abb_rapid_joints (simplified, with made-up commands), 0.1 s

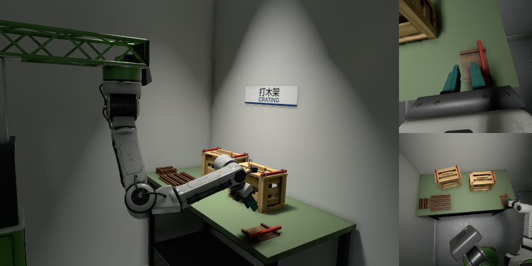R joints 102 39 -80 105 -133 71 -11, 773 -259 914, 61 0 -79, 1 -100 1, 27. Torso joints 494. Base. Camera 1 -1080 1355, 53 84 -14, 85 -53 3
MoveAbsJ [102.4,39.3,-80.3,105.3,-132.7,70.8,-10.5], v10, fine, tool0;
g_MoveTo 26.9;
Set_torso [493.7];
Set_base [0.0,0.0,0.0];

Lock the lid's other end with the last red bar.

MoveAbsJ [111.1,38.4,-84.5,103.0,-129.4,68.0,-18.5], v400, fine, tool0;
g_MoveTo 30.9;
